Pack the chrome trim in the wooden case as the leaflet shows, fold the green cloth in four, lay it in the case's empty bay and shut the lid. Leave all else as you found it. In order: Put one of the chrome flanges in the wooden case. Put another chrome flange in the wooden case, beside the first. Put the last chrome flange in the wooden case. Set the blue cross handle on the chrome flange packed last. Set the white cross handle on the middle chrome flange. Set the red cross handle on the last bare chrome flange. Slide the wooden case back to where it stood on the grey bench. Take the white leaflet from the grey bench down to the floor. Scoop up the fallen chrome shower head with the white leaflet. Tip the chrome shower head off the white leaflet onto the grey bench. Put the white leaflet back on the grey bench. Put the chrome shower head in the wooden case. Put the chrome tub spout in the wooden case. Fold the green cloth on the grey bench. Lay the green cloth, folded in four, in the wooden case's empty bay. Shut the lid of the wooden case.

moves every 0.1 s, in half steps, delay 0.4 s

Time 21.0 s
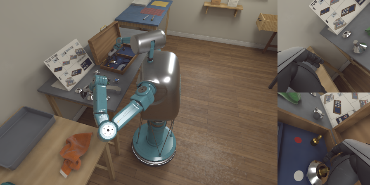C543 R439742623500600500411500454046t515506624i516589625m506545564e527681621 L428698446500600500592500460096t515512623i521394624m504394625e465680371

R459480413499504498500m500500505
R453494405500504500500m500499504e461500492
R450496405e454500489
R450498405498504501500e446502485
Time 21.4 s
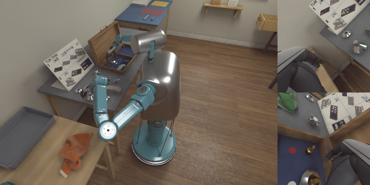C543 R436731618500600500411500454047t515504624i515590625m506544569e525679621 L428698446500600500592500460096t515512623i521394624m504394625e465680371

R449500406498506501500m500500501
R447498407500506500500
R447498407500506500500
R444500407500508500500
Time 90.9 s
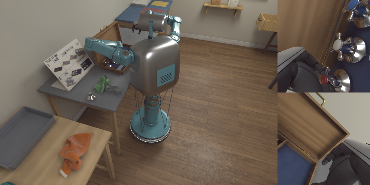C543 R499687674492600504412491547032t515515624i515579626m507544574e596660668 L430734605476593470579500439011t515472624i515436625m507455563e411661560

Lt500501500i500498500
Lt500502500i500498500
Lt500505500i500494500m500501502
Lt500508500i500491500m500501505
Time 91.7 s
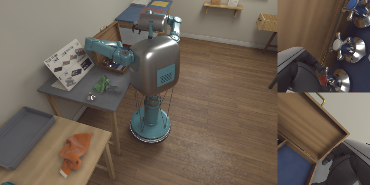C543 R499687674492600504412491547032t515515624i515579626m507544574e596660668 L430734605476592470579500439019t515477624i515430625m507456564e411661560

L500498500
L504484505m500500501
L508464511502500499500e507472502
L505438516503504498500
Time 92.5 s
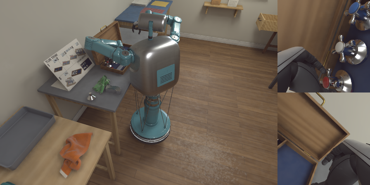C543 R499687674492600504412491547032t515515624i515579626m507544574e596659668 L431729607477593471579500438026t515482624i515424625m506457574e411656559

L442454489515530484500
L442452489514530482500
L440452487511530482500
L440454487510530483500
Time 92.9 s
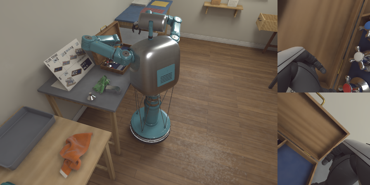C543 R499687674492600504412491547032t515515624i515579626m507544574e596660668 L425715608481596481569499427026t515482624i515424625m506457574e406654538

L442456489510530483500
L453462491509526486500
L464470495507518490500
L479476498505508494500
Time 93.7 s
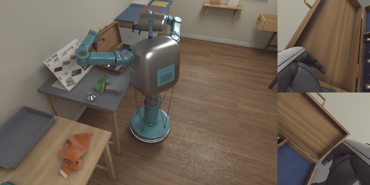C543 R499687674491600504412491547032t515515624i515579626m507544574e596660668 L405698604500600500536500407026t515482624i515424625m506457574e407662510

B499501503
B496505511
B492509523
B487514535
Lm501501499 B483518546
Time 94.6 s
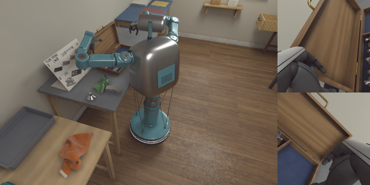C543 R487688665491600503408491539032t515515624i515579626m507544574e581660665 L399697588500600500542500409027t515482624i515424625m505455576e409661489

B472529575
Lm501502497 B472529575
B472528573
Lm501502497 B473526570
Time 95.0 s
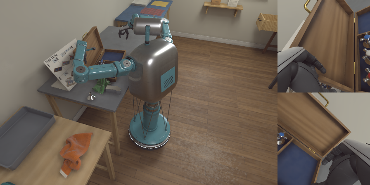C543 R461688636491600501402491520032t515515624i515579626m507544574e552660655 L390697542500600500559500420027t515482624i515424625m506456576e420661446

B476524565
Lm499500500 B479522557
Lm499499501 B482519548
B486515538
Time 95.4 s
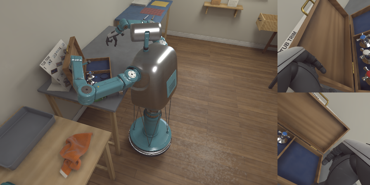C543 R439688597491600499400491497032t515515624i515579626m507544574e523660637 L391697490500600500576500435026t515482624i515424625m506457574e443662404

Lm500499501 B491511527
B495506515
hold
hold
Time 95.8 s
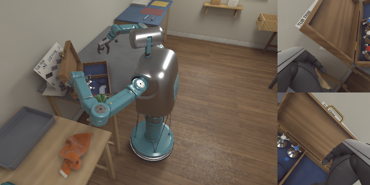C543 R429687566491600498402491480032t515515624i515579626m507544574e506660621 L399698451500600501587500450026t515482624i515424625m506457573e463662378

hold
hold
hold
hold
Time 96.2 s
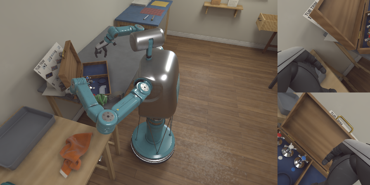C543 R427687559491600497403491477032t515515624i515579626m507544574e504660618 L402698443500600500589500454026t515482624i515424625m506456574e467662374

hold
hold
R494508482500496500500
R488518461502494499500
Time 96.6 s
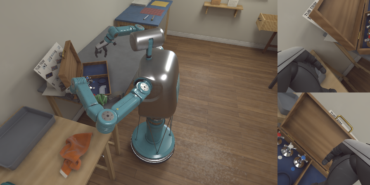C543 R427687559491600497403491477032t515515624i515579626m507544574e504660618 L402698444500600500589500454026t515482624i515424625m506456574e467662374

R481530439500490497500
R476538422500486497500
R473542415500484497500
R474542412502484496500e437508447
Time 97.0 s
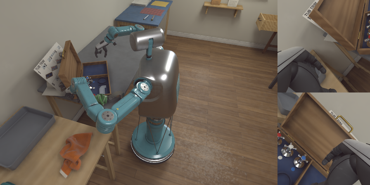C543 R427689557491600497404491475032t515515624i515579626m507544574e501660616 L402698444500600500589500454026t515482624i515424625m506456574e467662374

R474542412502486496500e441508445
R474542412500486497500e445508441
R474544412502484499500e447516437
R474542412502484499500e449518433
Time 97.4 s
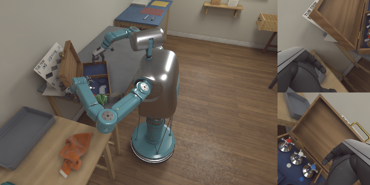C543 R422696541494600497406494466032t515515624i515579626m507544574e489662607 L402698444500600500589500454026t515482624i515424625m506456574e467662374

R474544412500484497500
R474542412500484497500
R476544415502486499500
R478544421502488499500
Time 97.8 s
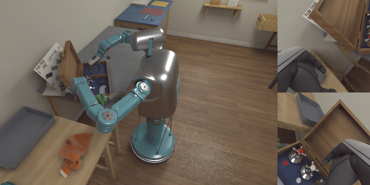C543 R416706522497600499411497455032t515515624i515579626m507544574e477665594 L402698444500600500589500454026t515482624i515424625m506456574e467662374

R483544440502490499500
R489538466
R495524486
R498508497500498500500
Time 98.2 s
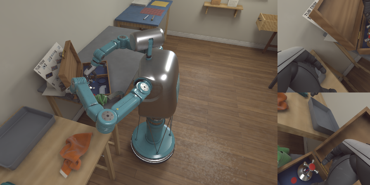C543 R411715504500600499416499446032t515515624i515579626m507544574e469670578 L402698444500600500589500454026t515482624i515424625m506456574e467662374

R500502500500498500500
R500500500
hold
hold
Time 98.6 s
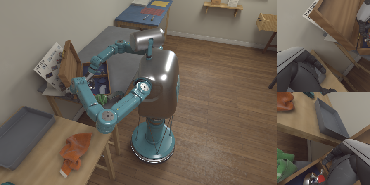C543 R409721497500600500418500443032t515515624i515579626m507544574e467673573 L402698444500600500589500454026t515482624i515424625m506456574e467662374

hold
R500498500
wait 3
R500500507500494500500e503494508
R499500516500486500500
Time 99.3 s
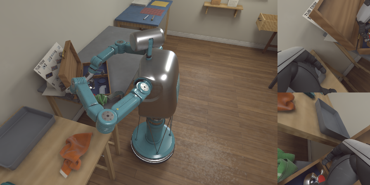C543 R409721497500600500418500442032t515515624i515579626m507544574e467673573 L402698444500600500589500454026t515482624i515424625m506456574e467662374

R501500524498478501500
R500502530500472500500
R500500533500466500500
R500500533500466500500
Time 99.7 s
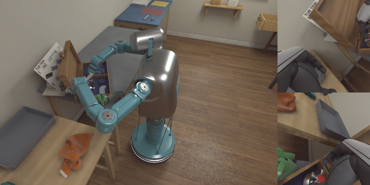C543 R409721499500600500421500439032t515515624i515579626m507544574e468673575 L402698443500600500589500454026t515482624i515424625m506456574e467662374

R500500533500466500500
R501500534500466500500
R500500533500466500500
R501502532500468500500
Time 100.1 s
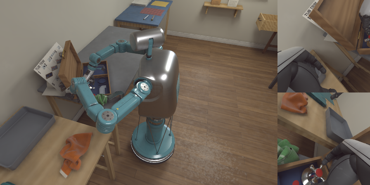C543 R409721505500600500437500422032t515515624i515579626m507544574e470676580 L402698443500600500589500454026t515482624i515424625m506456574e467662374

R501500524500474500500
R500500517500480500500
R500500510
hold
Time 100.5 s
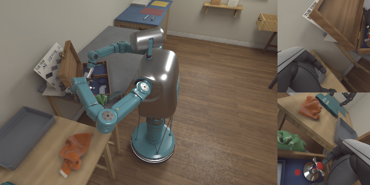C543 R409721512500600499457499410032t515515624i515579626m507544574e471679582 L402698444500600500589500454026t515482624i515424625m506456574e467662374

hold
hold
R499480498502500499500
R500458500
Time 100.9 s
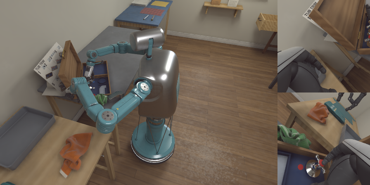C543 R409721515500600499466499406032t515515624i515579626m507544574e471680582 L402698444500600500589500454026t515482624i515424625m506456574e467662374

R509438508500508500500e506462518
R518432517500520500500t500501500i500499500e514454535
R528446524500530500500
R535468529500534500500
R539480531499538498500
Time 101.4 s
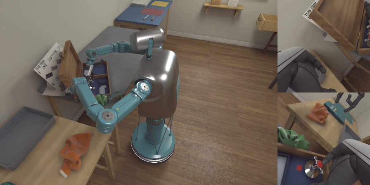C543 R409716515500600500465500406032t515515624i515579626m507544574e471675583 L402698443500600500589500454026t515482624i515424625m506456574e467662374

R537480532499538498500
R537482532502538499500
R539482531502538499500
R539480531499540498500
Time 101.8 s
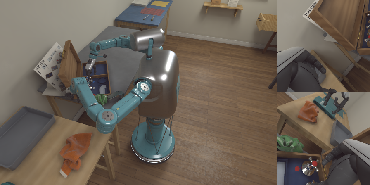C543 R415706520500600500445500416031t515515624i515578626m507544574e477669594 L402698443500600500589500454026t515482624i515424625m506456574e467662374

R537482532499540498500e531474531
R536482531500538500500e529470525
R536482531502538499500
R539480531500538497500
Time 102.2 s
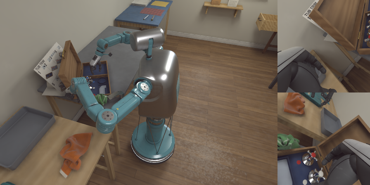C543 R424702527500600500424500435030t515515624i515578626m507544574e484664602 L402698443500600500589500454026t515482624i515424625m506456574e467662374

R536482531499538498500
R529486525500532500500
R522490519502524499500
R513494510
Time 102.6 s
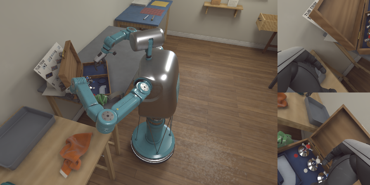C543 R431698533500600500409500459030t515515624i515578626m507544574e490658608 L402698443500600500589500454026t515482624i515424625m506456574e467662374

R505498504500504500500
hold
hold
R499500498 B500499500
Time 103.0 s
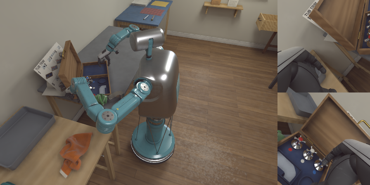C543 R437695538500600500402501478030t515515624i515578626m507544574e493656610 L402698443500600500589500454026t515482624i515424625m506456574e467662374

B498494499
B494485499
B489474498
B484463497
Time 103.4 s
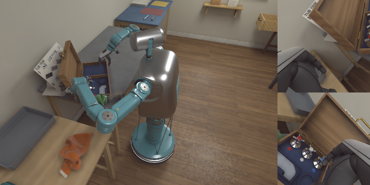C543 R437695538500600500402500479030t515515624i515578626m507544574e493656610 L402698444500600500589500454026t515482624i515424625m506456574e467662375

B481455496
B478448496
B476444495
B475442495
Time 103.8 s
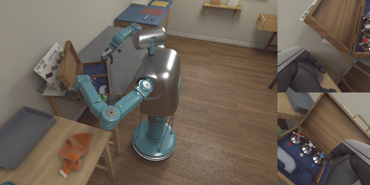C543 R445695548501600500402501480030t515515624i515578626m507544574e501656619 L409698453500600500588500453026t515482624i515424625m506456574e473662384

B476442495
B477444495
B478449496
B480455496
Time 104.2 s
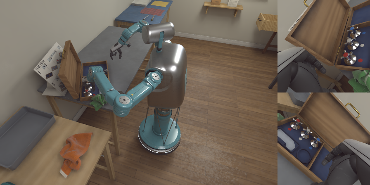C543 R462695570500600500402500481030t515515624i515578626m507544574e519656640 L425698476500600500588500452026t515482624i515424625m506456574e488662406

B484462497
B488471498
B493482498
B497493499
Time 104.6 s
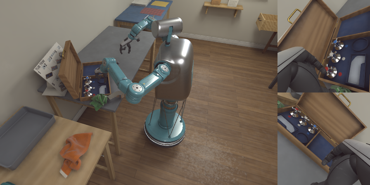C543 R479695591500600500402500482030t515515624i515578626m507544574e537656660 L441698498500600500587500451026t515482624i515424625m506456574e503662426

hold
hold
hold
hold
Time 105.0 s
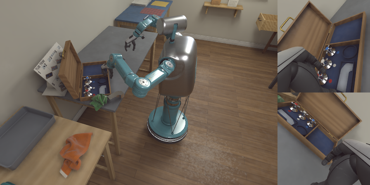C543 R486695599500600500401500483030t515515624i515578626m507544574e544656668 L447698506500600500587500450026t515482624i515424625m506456574e509662434

hold
hold
R481510492t500505500i500494500 L500510503500492500500t500495500i500505500
R461524485t500511500i500489500 L499522508500484500500t500489500i500511500
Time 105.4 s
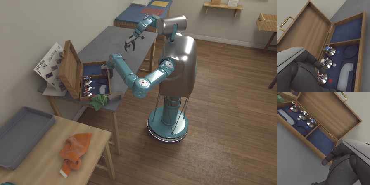C543 R486695599500600500401500483030t515515624i515578626m507544574e544656668 L447698505500600500587500450026t515482624i515424625m506456574e508662434

R438538477500498500500t500512500i500487500 L500536513500474500500t500496499i500504499
R421544472t500510500i500493500 L499544516500466500500t501487497i501513497m500500498
R415548467t500504500i500496500 L498548517500462500500t500498500i500504500m500500501
R413550465t500501499i500496499 L499550518500462500500i500501501m500500501
R412550466501498502500t500501500i500499500e452524443 L499552518500462500500m500500501
